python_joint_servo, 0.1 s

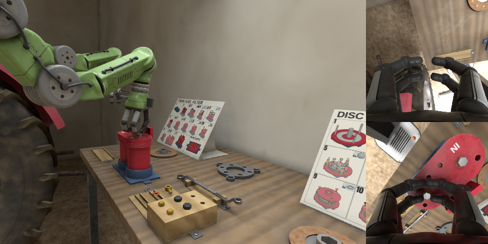R joints -22 13 14 87 118 160 92, 465 -2 957, -10 10 -99, 72 69 0, 0, tips 18 -8 130, 18 4 130, -18 14 131, -18 -14 131. L joints 30 15 58 33 51 -135 97, 529 458 1032, 0 0 -100, -24 -97 0, 15, tips 19 15 131, 18 -16 131, -18 -15 131, -18 16 131. Torso joints 825. Base. Camera 195 -734 1109, 54 83 -14, 84 -54 2
right.servo_j([-0.392, 0.235, 0.239, 1.520, 2.059, 2.791, 1.607])
right.gripper.move(0.000)
right.move_thumb(0.018, -0.008, 0.130)
right.move_index(0.018, 0.004, 0.130)
right.move_middle(-0.018, 0.014, 0.131)
right.move_ring(-0.018, -0.014, 0.131)
left.servo_j([0.527, 0.255, 1.019, 0.582, 0.884, -2.363, 1.689])
left.gripper.move(0.015)
left.move_thumb(0.019, 0.015, 0.131)
left.move_index(0.018, -0.016, 0.131)
left.move_middle(-0.018, -0.015, 0.131)
left.move_ring(-0.018, 0.016, 0.131)
torso.move(0.825)
base.move(0.000, 0.000, 0.000)

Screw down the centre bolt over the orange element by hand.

right.servo_j([-0.389, 0.277, 0.107, 1.638, 2.154, 2.692, 2.108])
right.gripper.move(0.001)
right.move_index(0.018, 0.004, 0.129)
right.move_middle(-0.018, 0.010, 0.129)
right.move_ring(-0.018, -0.012, 0.129)
left.servo_j([0.527, 0.254, 1.021, 0.582, 0.885, -2.364, 1.690])
left.move_thumb(0.019, 0.016, 0.131)
